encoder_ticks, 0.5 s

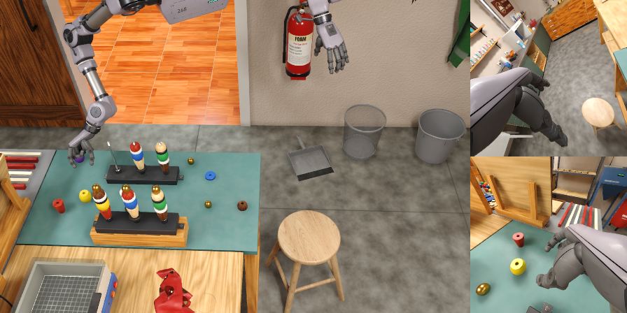R joints -49 36 96 -24 -56 167, 159 -583 116, 49 -15 -86, -40 -92 -7, 32, tips 15 14 124, 23 79 126, 5 43 74, -11 40 66, -27 38 59. L joints 4 74 125 -122 71 -144, 418 341 433, 0 0 -100, -100 0 0, 96, tips 15 12 123, 26 -105 124, 5 -106 125, -16 -106 122, -40 -102 103. Torso joints 801. Base. Camera 1574 -539 1482, -62 27 -73, 44 90 -5
1491,2453,3145,1778,1416,3944,32,15,14,124,23,79,126,5,43,74,-11,40,66,-27,38,59,2088,2892,3472,659,2860,407,96,15,12,123,26,-105,124,5,-106,125,-16,-106,122,-40,-102,103,801,0,0,2048

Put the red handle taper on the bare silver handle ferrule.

1644,2512,2913,1881,1548,3871,32,15,14,124,24,79,126,5,43,74,-11,40,66,-27,38,59,2088,2893,3472,659,2860,407,96,15,12,123,26,-105,124,5,-106,125,-16,-106,122,-40,-102,103,801,0,0,2048
